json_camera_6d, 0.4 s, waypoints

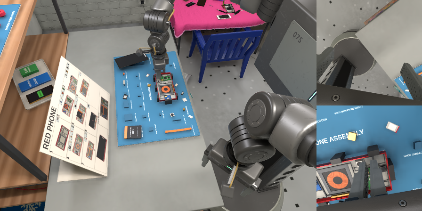R -1 -146 1081, -1 60 80, -15 -79 59, 5. L 176 189 598, 0 60 80, -76 -52 39, 110. Base. Camera 836, 0 -60 -80
{"right": {"position": [-0.001, -0.146, 1.081], "rotation": [-0.988, 0.115, -0.099, -0.151, -0.794, 0.589], "gripper": 0.005}, "left": {"position": [0.176, 0.189, 0.598], "rotation": [-0.653, 0.604, -0.457, -0.757, -0.524, 0.389], "gripper": 0.110}, "base": [0.000, 0.000, 0.000]}

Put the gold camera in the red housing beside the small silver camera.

{"right": {"position": [-0.013, -0.140, 1.075], "rotation": [-0.954, -0.299, 0.023, 0.257, -0.776, 0.576], "gripper": 0.022}, "left": {"position": [0.176, 0.189, 0.598], "rotation": [-0.653, 0.604, -0.457, -0.757, -0.525, 0.389], "gripper": 0.110}, "base": [0.000, 0.000, 0.000]}
